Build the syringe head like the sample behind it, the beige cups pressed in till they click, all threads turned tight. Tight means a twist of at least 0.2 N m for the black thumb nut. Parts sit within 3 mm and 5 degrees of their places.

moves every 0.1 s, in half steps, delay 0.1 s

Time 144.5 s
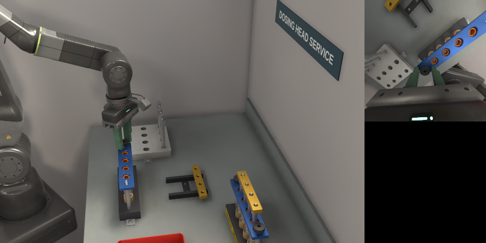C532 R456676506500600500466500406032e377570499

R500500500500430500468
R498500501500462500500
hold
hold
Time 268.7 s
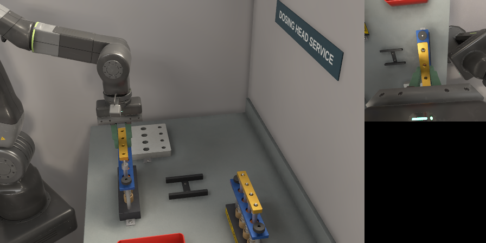C532 R460662485500600500401500484021e375570498

hold
R499500503
R501500502
R501500502
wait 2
R500504500
R500508500
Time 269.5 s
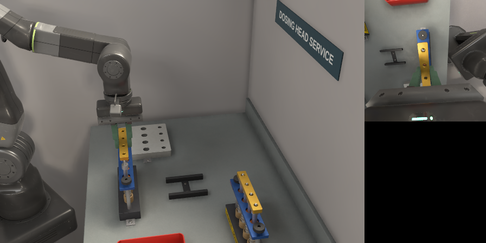C532 R460663485500600500401500484021e375570498

R498512501
R498512501
R499514503
R501518502
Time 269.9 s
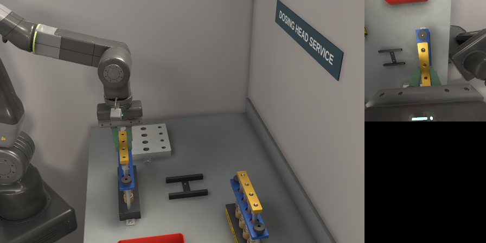C532 R460665485500600500401500484021e376570498

R500516500
R498512501
hold
hold
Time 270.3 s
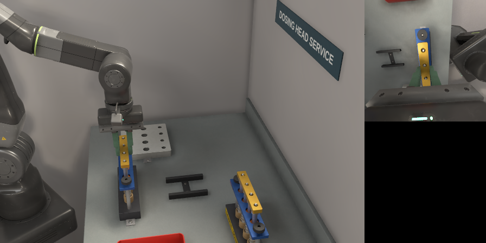C532 R460668485500600500401500484021e377570498

hold
R500500500
R500502500500500500514
hold
hold
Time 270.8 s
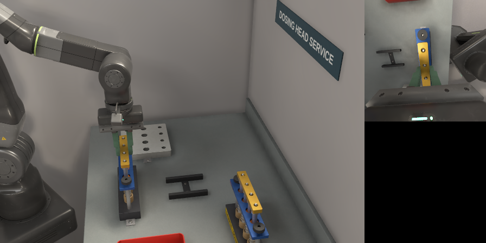C532 R460668485500600500401500484021e377570498

hold
R498500501
hold
R498496501
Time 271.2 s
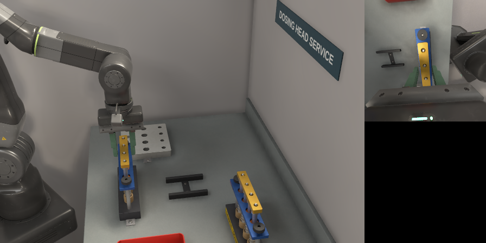C532 R460669485500600500401500484035e378570498

R500488500
R498472501500500500540
R493448503500500500540
R486428503500500500540
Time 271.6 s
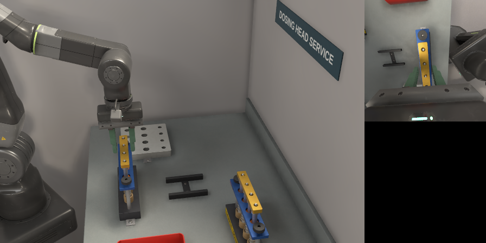C532 R460665485500600500401500484035e376570498

R480418503500500500540
R476418505500500500540
R476430505500500500540
R480446503500500500527
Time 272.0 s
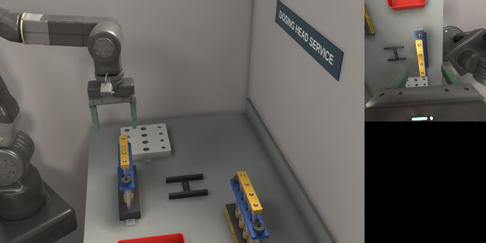C532 R455648486500600500401500484093e367571498

R486468503
R491482504
R494494502
hold
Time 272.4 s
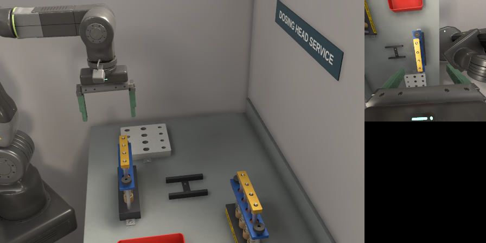C532 R452641486500600500401500484110e361571498

hold
hold
hold
hold
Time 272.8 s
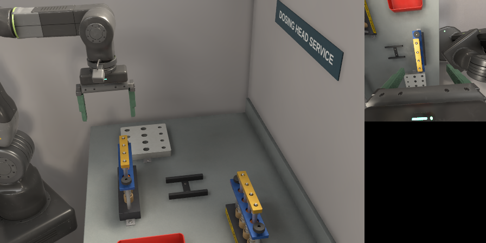C532 R452641486500600500401500484110e361571498

hold
hold
hold
hold
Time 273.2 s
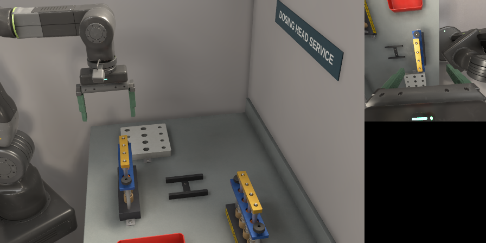C532 R452641486500600500401500484110e361571498

done
